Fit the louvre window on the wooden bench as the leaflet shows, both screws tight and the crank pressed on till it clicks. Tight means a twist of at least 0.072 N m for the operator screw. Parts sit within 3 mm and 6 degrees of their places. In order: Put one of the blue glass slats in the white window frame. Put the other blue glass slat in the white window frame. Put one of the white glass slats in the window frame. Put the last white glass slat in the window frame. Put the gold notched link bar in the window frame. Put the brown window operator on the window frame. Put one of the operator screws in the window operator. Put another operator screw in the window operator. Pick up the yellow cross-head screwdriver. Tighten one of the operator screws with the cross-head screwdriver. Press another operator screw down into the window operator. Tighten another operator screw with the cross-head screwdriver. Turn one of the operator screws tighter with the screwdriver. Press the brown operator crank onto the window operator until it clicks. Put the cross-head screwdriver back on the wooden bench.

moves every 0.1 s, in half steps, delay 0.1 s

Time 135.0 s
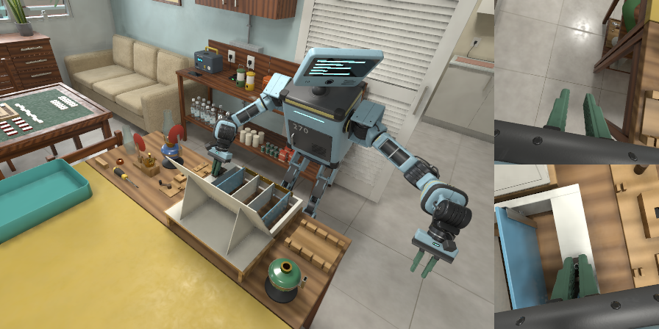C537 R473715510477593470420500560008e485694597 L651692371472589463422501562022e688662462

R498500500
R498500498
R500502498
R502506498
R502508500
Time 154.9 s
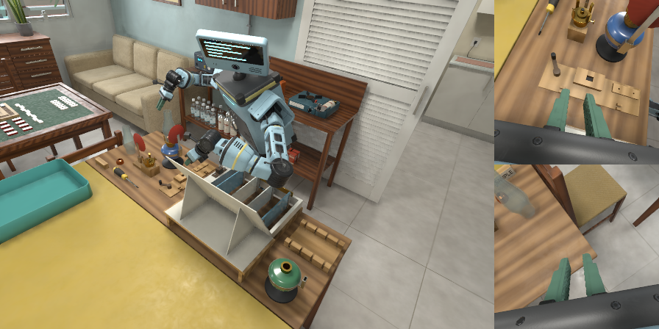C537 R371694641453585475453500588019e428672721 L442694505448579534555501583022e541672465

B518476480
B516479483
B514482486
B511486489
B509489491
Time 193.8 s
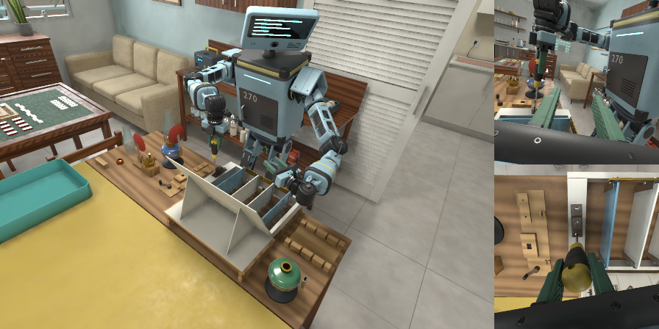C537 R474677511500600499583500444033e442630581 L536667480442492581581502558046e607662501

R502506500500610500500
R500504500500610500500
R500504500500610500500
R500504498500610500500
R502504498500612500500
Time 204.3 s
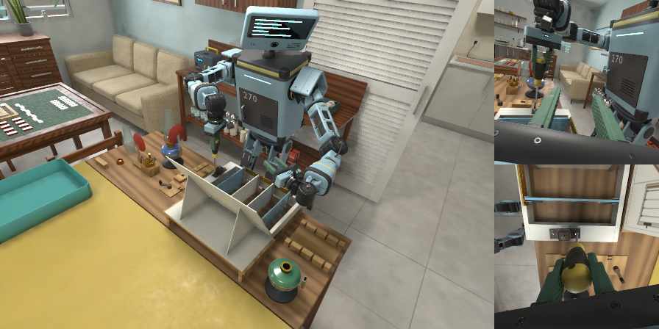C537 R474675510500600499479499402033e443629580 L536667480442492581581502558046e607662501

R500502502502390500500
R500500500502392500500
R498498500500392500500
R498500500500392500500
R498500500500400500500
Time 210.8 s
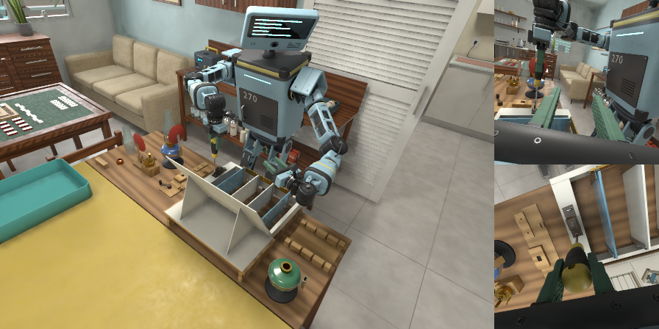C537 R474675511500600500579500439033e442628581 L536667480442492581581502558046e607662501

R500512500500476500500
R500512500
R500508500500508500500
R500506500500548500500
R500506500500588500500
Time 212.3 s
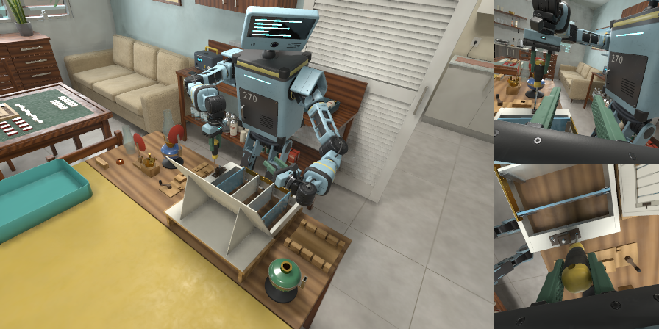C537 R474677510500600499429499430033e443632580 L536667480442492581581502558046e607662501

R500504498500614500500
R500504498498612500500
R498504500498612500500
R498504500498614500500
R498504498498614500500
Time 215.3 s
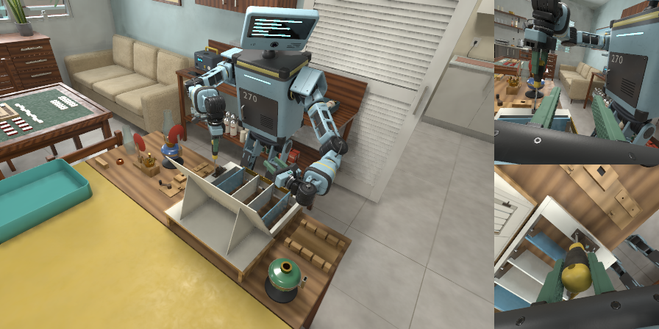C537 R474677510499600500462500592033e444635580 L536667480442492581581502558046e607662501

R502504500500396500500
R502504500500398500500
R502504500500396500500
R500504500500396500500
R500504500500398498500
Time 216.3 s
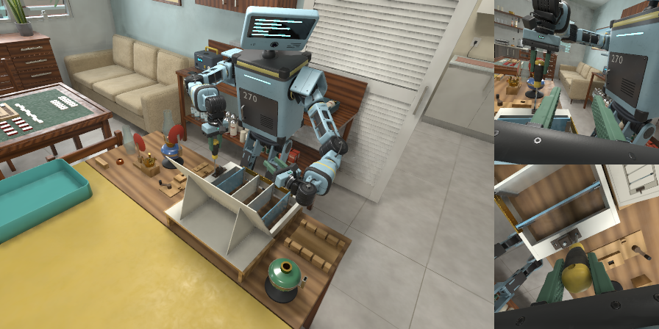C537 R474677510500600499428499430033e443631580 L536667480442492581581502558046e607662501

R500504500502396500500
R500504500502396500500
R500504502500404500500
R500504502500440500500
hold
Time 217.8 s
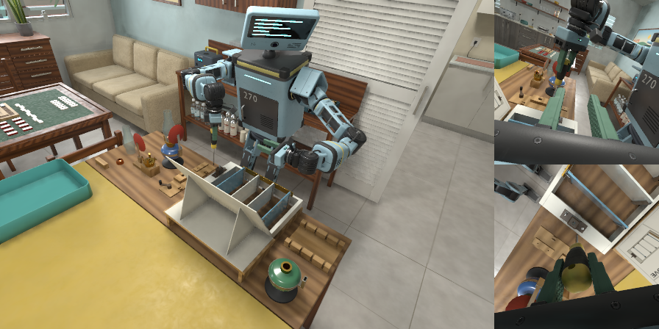C537 R471665517500600499523499403033e436624585 L524650488420507560558486580034e627651504

R462496594 L465442525501470478500
R462496594502498500500 L465444523501470478500
R462494594 L465446523499470478500
R463496588e449492573 L465448525499470478500
R477498556e470488548 L467460525501470478500
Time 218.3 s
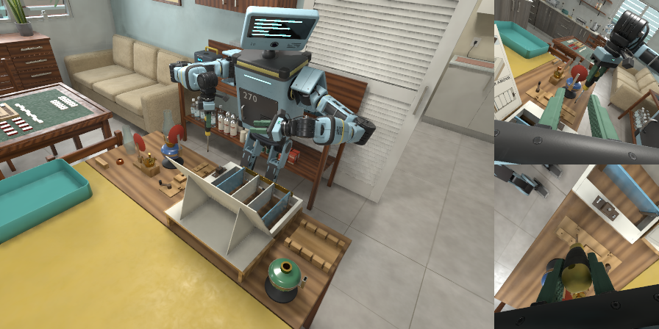C537 R462663542500600499524499403033e418623604 L514635495410526536530477592034e632638505

R493500519 L467478523501472480500
L468496520501470480500
L468516520501470478500
L469534524499470478500
L469552526499470478500
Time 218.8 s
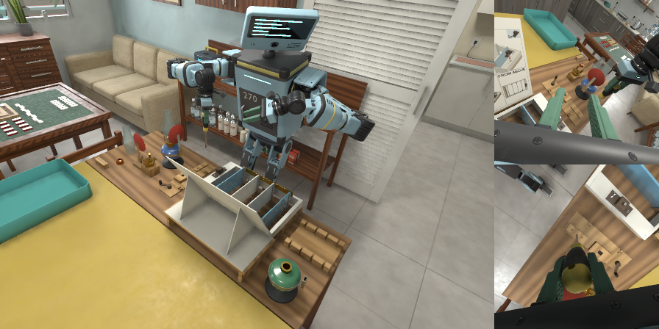C537 R459663549500600500524500403033e414622610 L504632502412546509496474597034e624632499

L469572524501470478500
L469586522501470480500
L471594522499470480500e432524477
L473594524499470478500
L473594526499470478500
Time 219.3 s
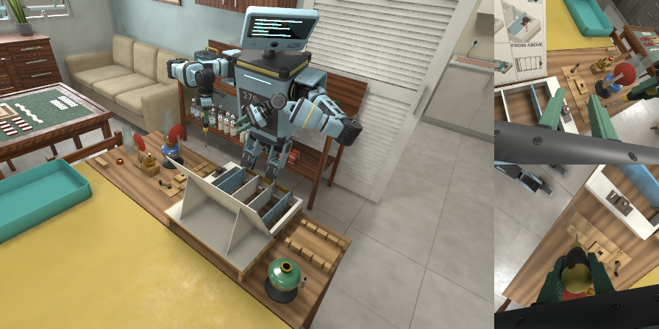C537 R459663549500600500524500403033e414622610 L497651508422562488468477592034e611636494

R500498500 L472598528499470478500
L471598526499470478500
L473596526501470478500e402544505
L475596528501472478500e403544513
L476596530499472478500e406548521
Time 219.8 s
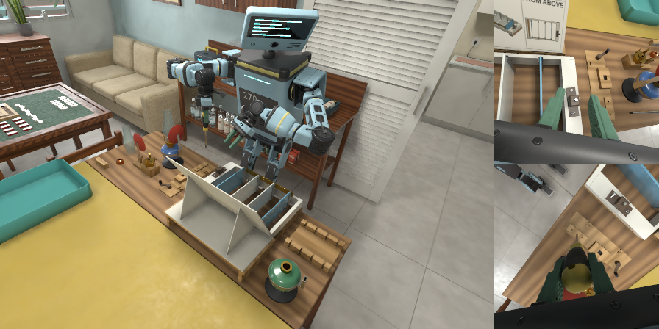C537 R459663549500600500524500403033e414622610 L489677515443576469440487579034e585648492

L476596530499472480500e409550529
L475590528500474482500
L484580518500482486500
L495562509
L500532502500498498500
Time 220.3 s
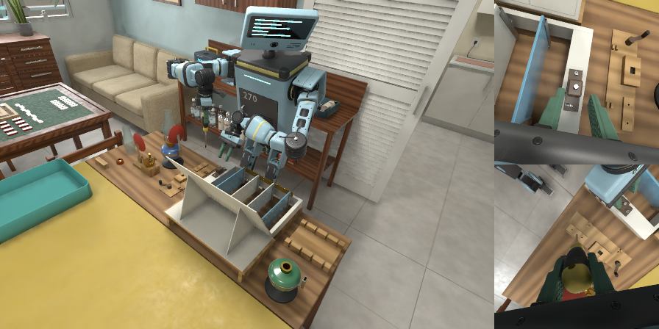C537 R459663549500600500524500403033e414622610 L483702522465584458422499563034e564661500

L500510500
hold
hold
hold
hold
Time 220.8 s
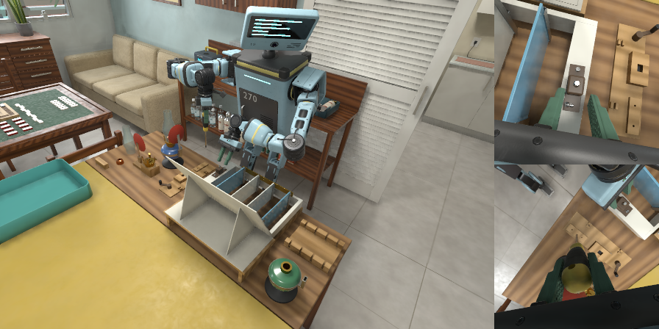C537 R459663549500600500524500403033e414622610 L483706522467584457422500562034e564663501

L506510501
L509520505502498500500
L509524505
L505522503502500500500
L502520502
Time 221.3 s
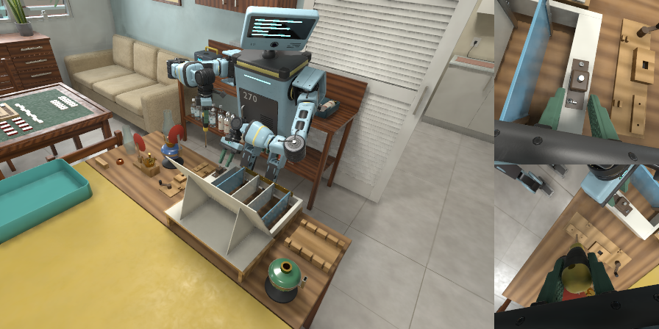C537 R459663549500600500524500403033e414622610 L484711523467585458421500562034e565665501

L500518500
L500518500
L500516500
L500510502
hold
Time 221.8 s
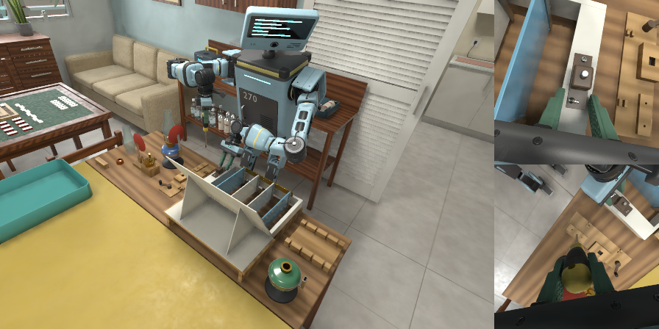C537 R459663549500600500524500403033e414622610 L484715523467585459421500562034e566667502

L500500500
hold
L500500500500500500497
L500500500500500500496
L500500500500500500508
L500500500500500500497
hold
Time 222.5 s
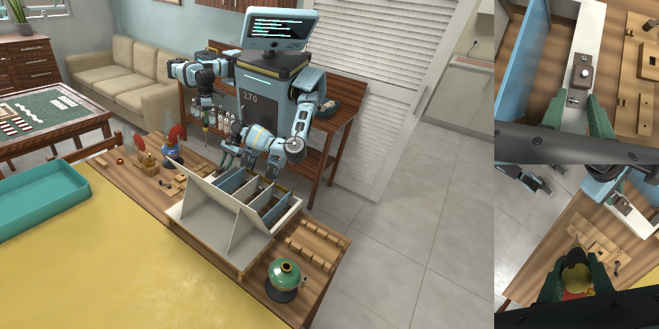C537 R459663549500600500524500403033e414622610 L484715523467585459421500562031e566667502

L500500500500500500497
hold
L500500500500500500497
hold
L500500500500500500497
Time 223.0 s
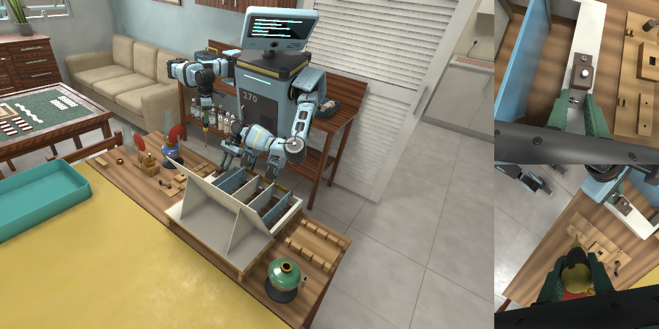C537 R459663549500600500524500403033e414622610 L484715523467585459421500562021e566667502

hold
L500500500500500500497
hold
L500500500500500500497
hold
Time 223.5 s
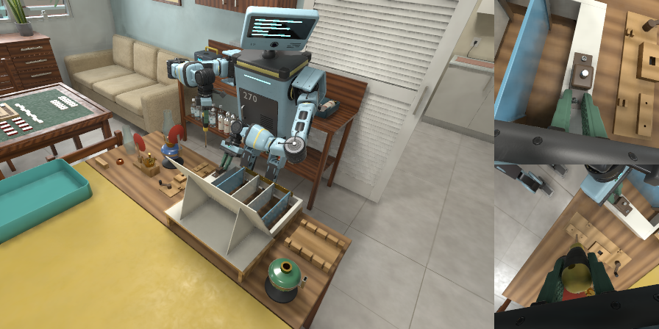C537 R459663549500600500524500403033e414622610 L484715523467585459421500562015e566667502

L500500500500500500497
hold
L500500500500500500497
hold
hold
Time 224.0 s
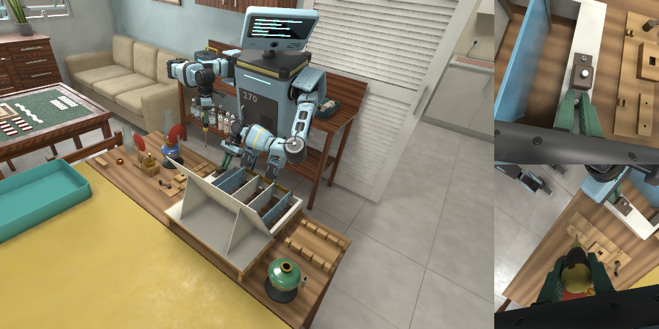C537 R459663549500600500524500403033e414622610 L484715523467585459421500562008e566667502

hold
hold
hold
hold
L502500500
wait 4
L502500500
L504500497
hold
L502500498
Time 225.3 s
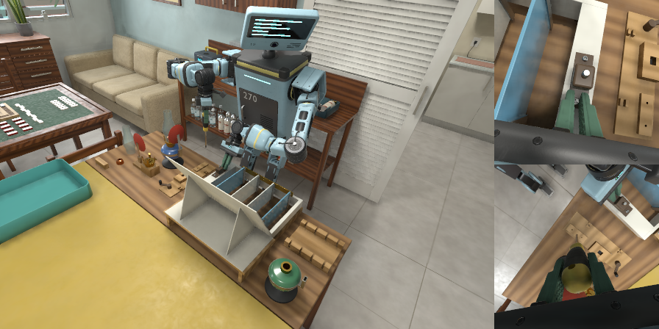C537 R459663549500600500524500403033e414622610 L485715523467585459421500562008e567667502

hold
hold
L500500500495500495500
L498500502490500489500e470490504
L498500502490500487500
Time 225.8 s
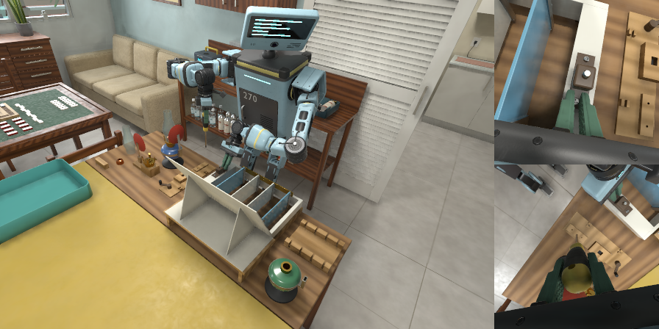C537 R459663549500600500524500403033e414622610 L485715523468585457421502562008e566667502

L498498502490500487500e466482503
L498500502e473480498
L500502500e487484496
L500506500e493488495
Le493486495
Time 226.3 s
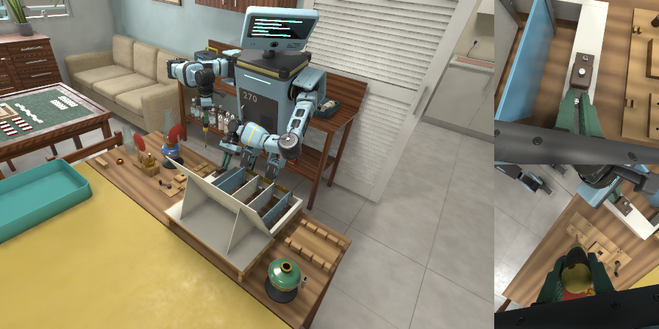C537 R459663549500600500524500403033e414622610 L485715523475584452422512561008e559663502

L500502500
hold
hold
L500500500500500500505
hold
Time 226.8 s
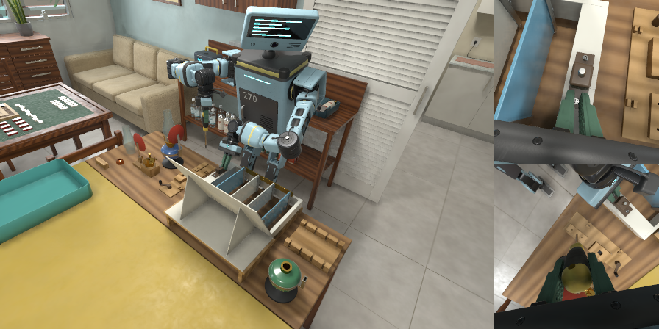C537 R459663549500600500524500403033e414622610 L485716523475584452422512561012e558661502

hold
hold
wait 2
L500482500
L500460500e490464489
L500436498e485440482
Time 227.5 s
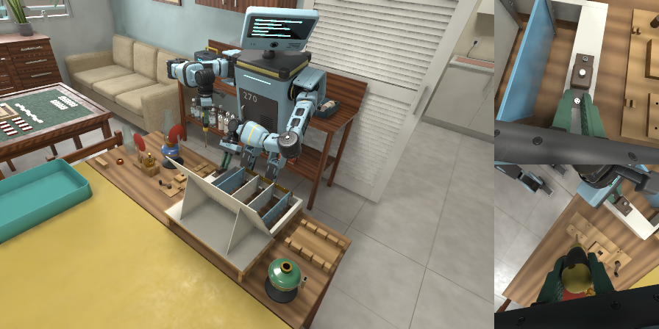C537 R459663549500600500524500403033e414622610 L485712523475584452422512561013e557658500

L504426497e494444483
L524438483
R505500495500498500500 L546458464
R534500469500486500500 L565478447
R565498441500472500500 L576488437
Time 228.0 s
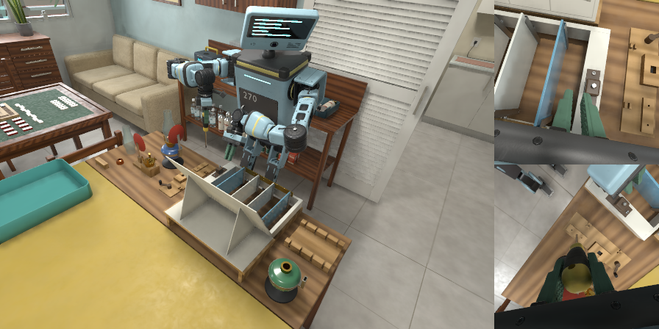C537 R460663548500600500526500403033e414622610 L491698518475584452422512561013e562648496

R579496427500464502500 L582492434
R579498429500464500500 L582494434e611474487
R577498431498466500500 L582494436e615470497
R570502436498468500500 L582494436e616476508
R548516455498478500500 L580492437e616484519
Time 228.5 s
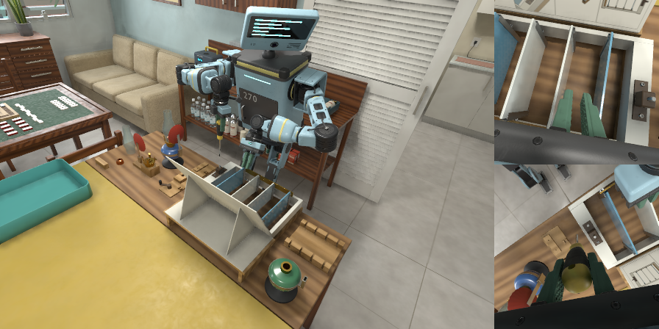C537 R482662527500600500557500418033e435620586 L516695499475584452422512561013e598641492

R523534479500488500500 L582494436
R505526493 L580494437500500498500
L580492437
L582494436
L577494439
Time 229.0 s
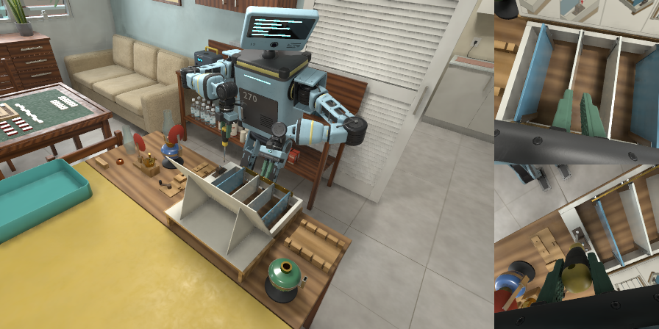C537 R485667524500600500562500421033e438623584 L536694483475584452422512561013e622637499

L547496463
L516498488
hold
hold
R500508498
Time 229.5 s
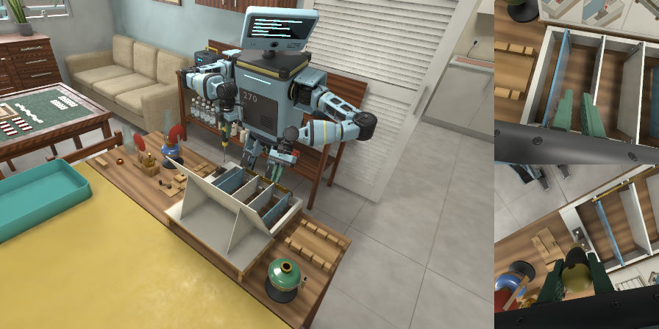C537 R485667525500600500562500421033e438623584 L544693476475584452422512561013e633634505

R500518498500500498500
R498524498
R496522499500492500500
R498512500500456500500
R500504500500418500500
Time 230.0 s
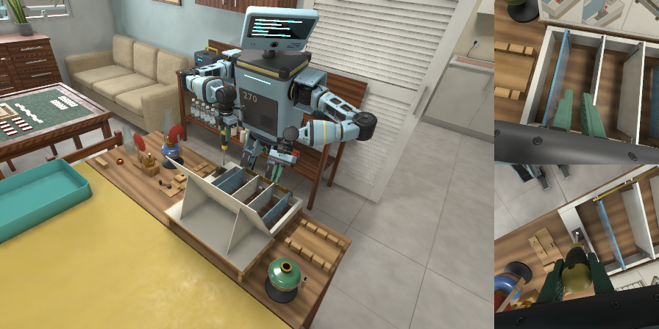C537 R484672524500600500567500425033e437625584 L544693476475584452422512561013e633634505

R500500500500400500500
R500500500500404500500
R500498500500442500500
R500498500500480500500
hold
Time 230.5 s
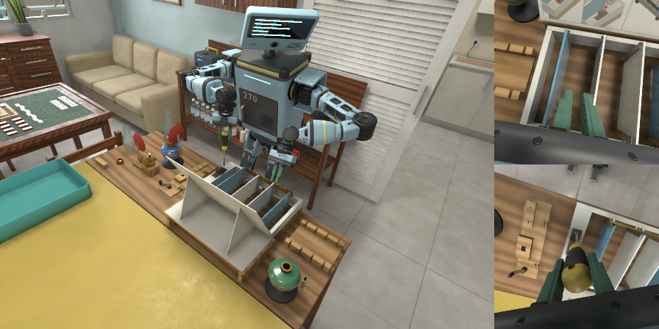C537 R484672524500600500599500487033e437626584 L544693476475584452422512561013e633634505

R500500500
hold
R500502500
R500504500
R500510500
R500516500
R498518500
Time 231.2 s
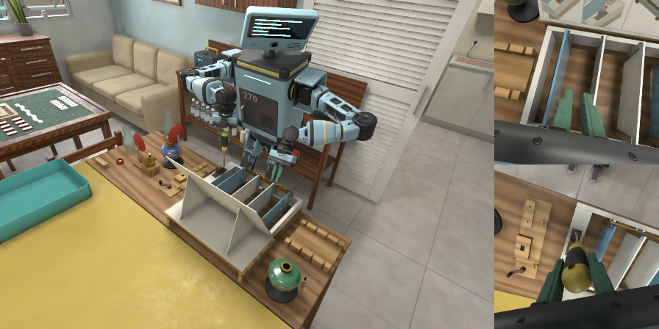C537 R484674524500600500599500487033e437627584 L544693476475584452422512561013e633634505

R498516500500506500500
R500510500500544500500
R502506500500586500500
R502506500500606500500
R502506500500610500500
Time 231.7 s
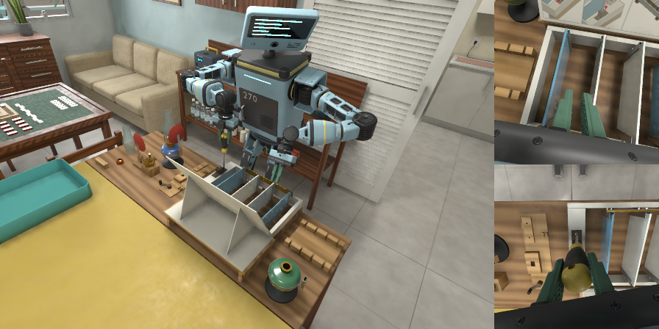C537 R484676524500600499585500447033e437628584 L544693476475584452422512561013e633634505

R502506500500610500500
R502506500500608498500
R500506498500610498500
R500506498500610498500
R502504498498612500500
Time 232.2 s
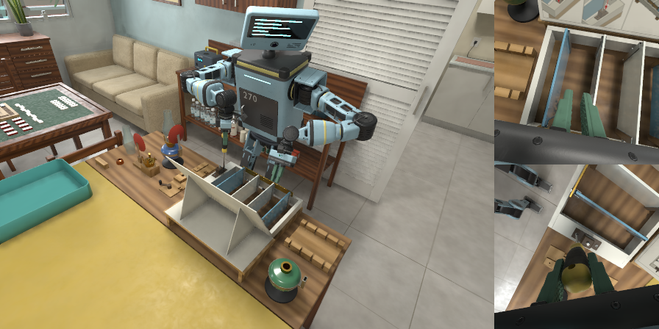C537 R485676524500600499499499400033e437628584 L544693476475584452422512561013e633634505

R502504498498610500500
R500504498498608500500
R500504498498608498500
R498504498498610500500
R498504498498610500500
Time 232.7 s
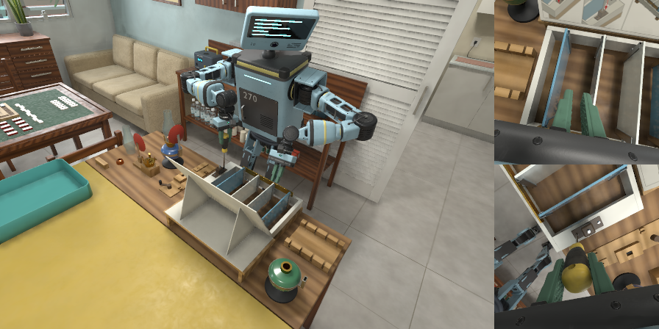C537 R485676524500600499414499449033e437629584 L544693476475584452422512561013e633634505

R498504498498610500500
R498504498498610500500
R498504498500610500500
R498504498500610500500
R498504500498610500500
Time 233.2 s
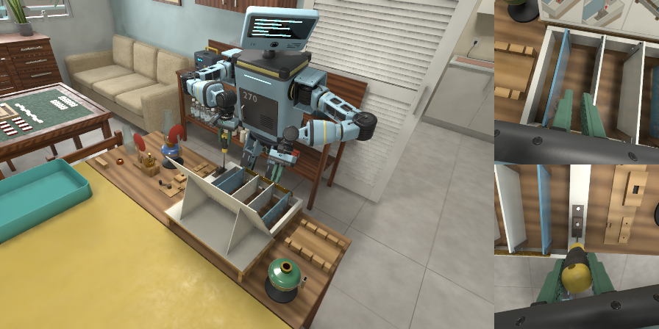C537 R484676523499600499412500547033e438629584 L544693476475584452422512561013e633634505

R498504500498610500500
R498504500498610500500
R498504500500610500500
R498504500500610500500
R498504500500602500500
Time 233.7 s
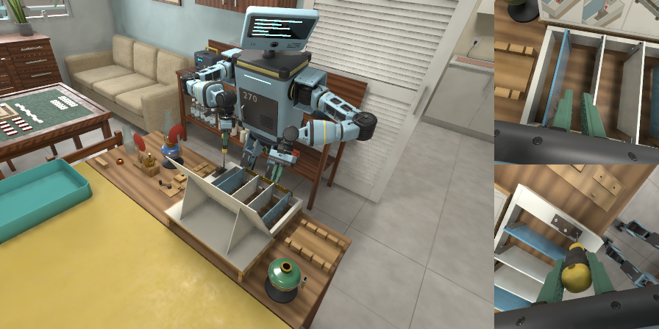C537 R484676524499600500495500600033e438631584 L544693476475584452422512561013e633634505

R498504500500562500500
R498504500500524500500
hold
hold
R500494500
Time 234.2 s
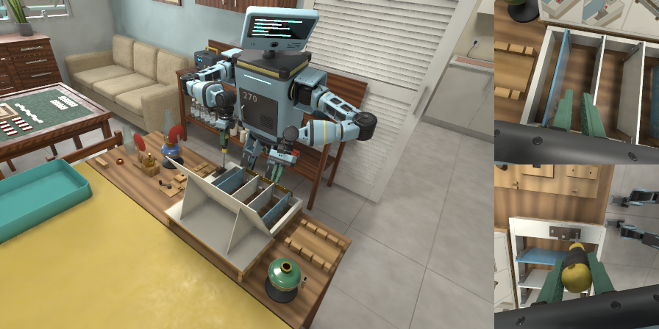C537 R484676524500600500533500594033e437631584 L544693476475584452422512561013e633634505

R500488500500494500500
R500488498500454500500
R500494498500414500500
R500498498500394500500
R500500498500392500500
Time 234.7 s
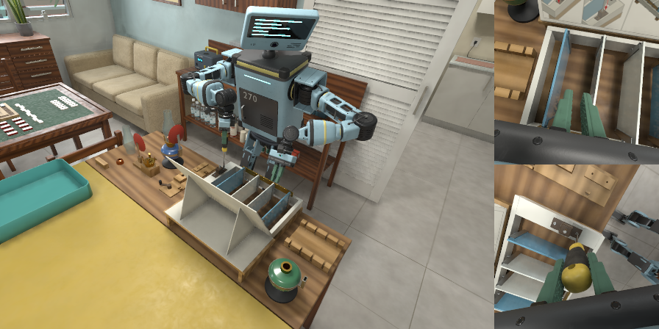C537 R484675523499600500490500599033e438630584 L544693476475584452422512561013e633634505

R500500500500392500500
R502500500500392502500
R502500500500392502500
R502500500500392500500
R502500500500392500500
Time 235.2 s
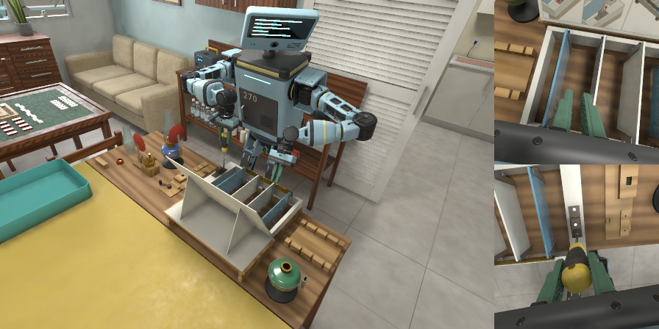C537 R484675523499600499410500543033e438629584 L544693476475584452422512561013e633634505

R500500500500390500500
R502500500502390500500
R502500500502392500500
R502498502500392500500
R500498502500390500500
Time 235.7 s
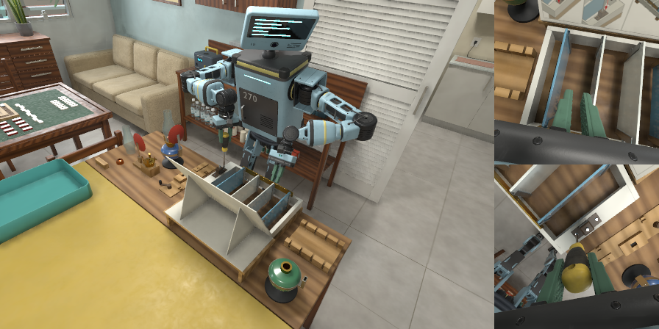C537 R485675523500600499416499445033e438628584 L544693476475584452422512561013e633634505

R500500502500392500500
R500500502500392500500
R500500502500392500500
R500500502500390500500
R498500502502390502500
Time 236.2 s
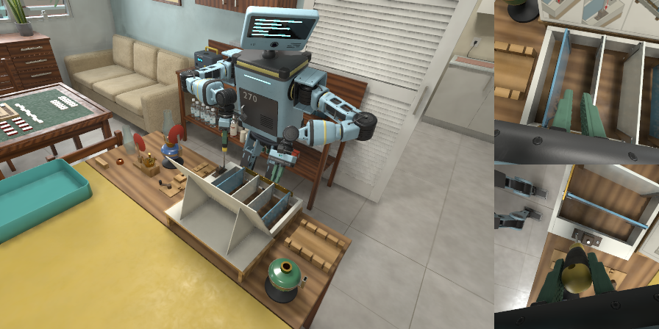C537 R485675524501600499503499400033e437627584 L544693476475584452422512561013e633634505

R498500502502392502500
R500500500500392500500
R498500500500390500500
R498500500500392500500
R498500500500398500500
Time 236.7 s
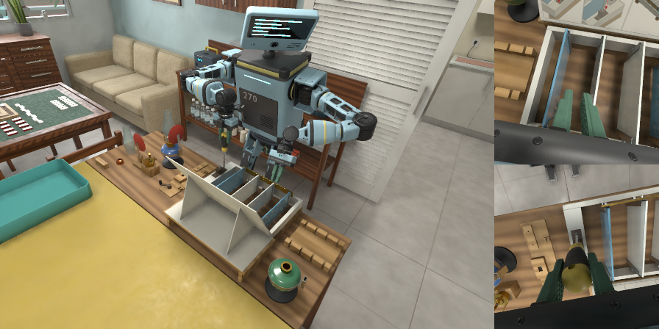C537 R484675524500600499587499451033e437627584 L544693476475584452422512561013e633634505

R500500500500436502500
hold
R500500500500496500500
hold
hold
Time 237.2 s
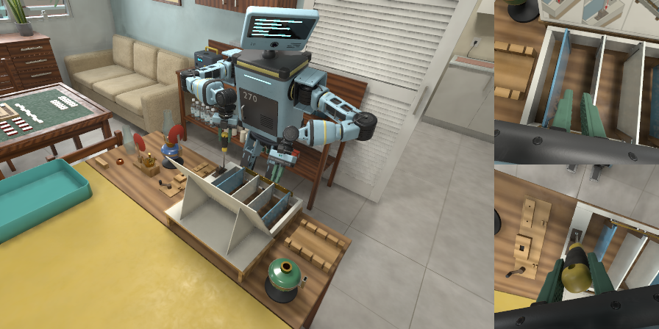C537 R484675524500600499599500487033e437627584 L544693476475584452422512561013e633634505

hold
R500504502
R500510502
R500514500500508500500
R500510500500546500500
R502506500500586500500
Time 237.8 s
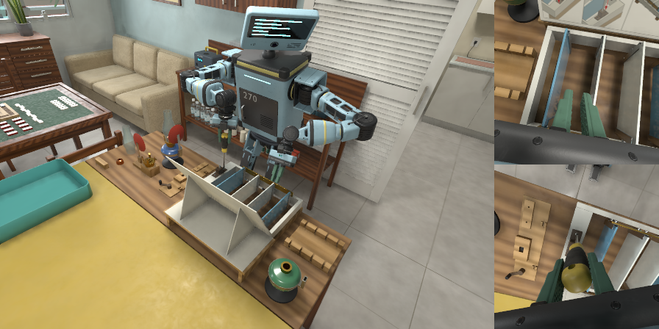C537 R484676524500600499598500481033e437628584 L544693476475584452422512561013e633634505

R502506500500606500500
R502504500500608500500
R502504500500610498500
R502504498500610498500
R502504498500608498500
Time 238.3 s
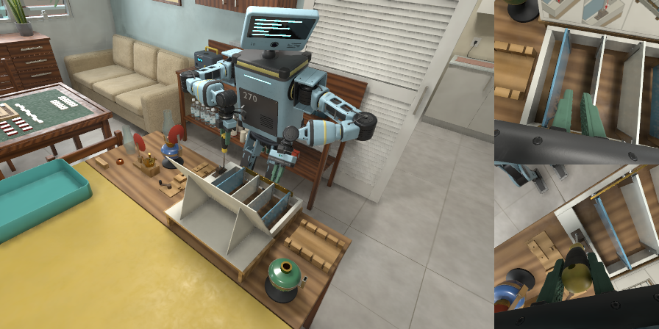C537 R485676524500600499538499408032e437628584 L544693476475584452422512561013e633634505

R502504498500610500500
R502504498498610500500
R500504498498610498500
R498504498498610498500
R500504498498610498500
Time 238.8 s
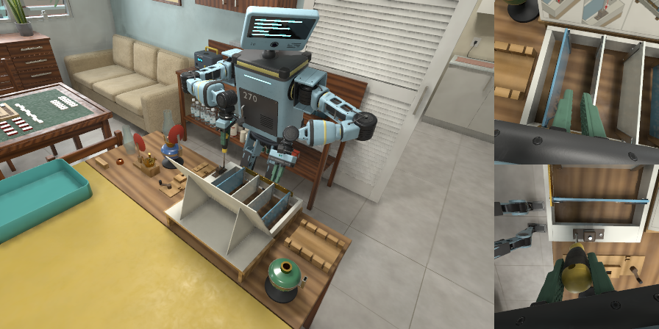C537 R485676524499600499450499413032e437629584 L544693476475584452422512561013e633634505

R500504498498610500500
R500504498500610500500
R498504498500610498500
R498504498498610498500
R498504498498610500500
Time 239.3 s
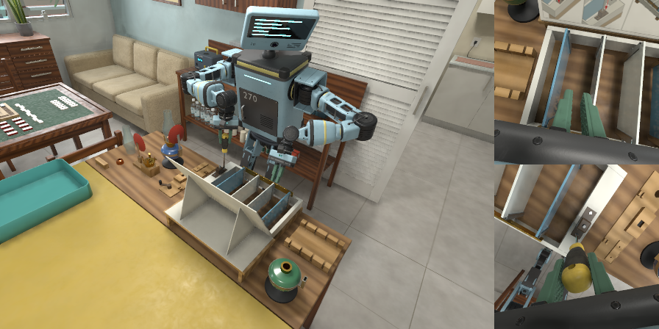C537 R485676523499600499400500508032e437630584 L544693476475584452422512561013e633634505

R498504498498610500500
R498504498500610500500
R498504500498610500500
R498504500498610500500e500514502
R498504500498610500500
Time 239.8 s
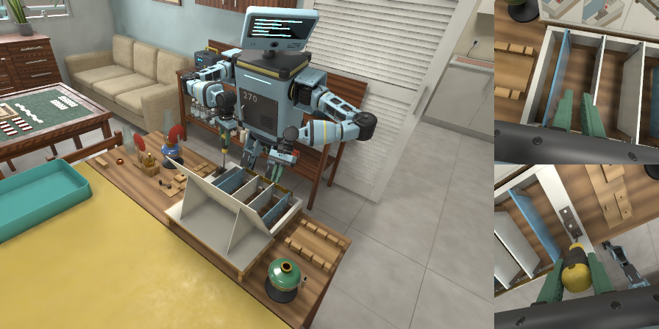C537 R484676523499600499446500584032e438630584 L544693476475584452422512561013e633634505

R498504500500612500500
R498504500500602500500
R498504500500564500500
R498504500500524500500
hold
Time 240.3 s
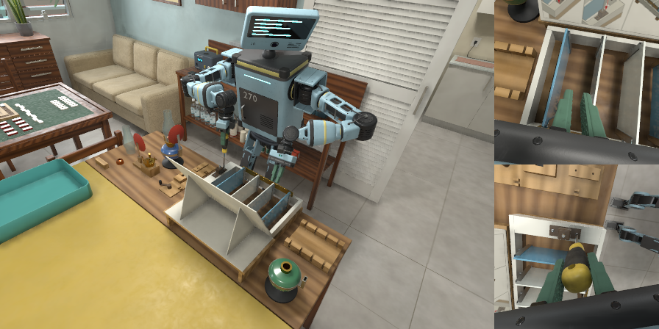C537 R484677524499600500531500595033e438633584 L544693476475584452422512561013e633633505

hold
R498494500
R498486500500492500500
R500486498500454500500
R502494498500414500500
